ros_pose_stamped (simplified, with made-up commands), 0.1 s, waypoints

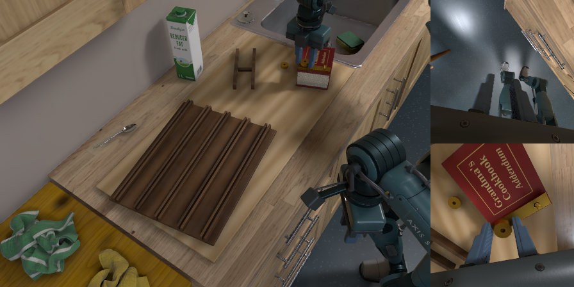R 387 -350 99, 0 0 -100, -79 61 0, 30. L 400 250 205, 1 0 -100, -1 -100 0, 24. Base. Camera 580 609 878, 7 -65 -76, -100 0 -8
right_pose: {position: {x: 0.3867, y: -0.3498, z: 0.0994}, orientation: {x: -0.443, y: 0.896, z: 0.001, w: 0.001}}
right_gripper: {position: 0.0304}
left_pose: {position: {x: 0.3999, y: 0.2502, z: 0.2051}, orientation: {x: 1.000, y: -0.003, z: 0.005, w: 0.001}}
left_gripper: {position: 0.0244}
base: {forward: 0.0000, left: 0.0000, turn_left: 0.000}

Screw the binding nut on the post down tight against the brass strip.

right_pose: {position: {x: 0.3868, y: -0.3491, z: 0.0993}, orientation: {x: -0.721, y: 0.692, z: 0.000, w: 0.002}}
left_pose: {position: {x: 0.4000, y: 0.2505, z: 0.2048}, orientation: {x: 1.000, y: -0.003, z: 0.005, w: 0.001}}
base: {forward: 0.0004, left: -0.0003, turn_left: 0.000}
